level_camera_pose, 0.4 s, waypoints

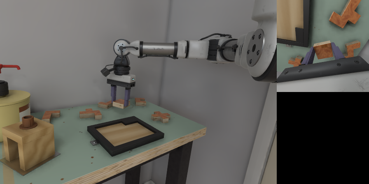R -62 230 711, -1 100 1, -88 -1 47, 54. Camera 299, 2 25 97, 100 -7 0
R485558428499600501412499547054

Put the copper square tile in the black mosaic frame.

R502557398500600500430500572046
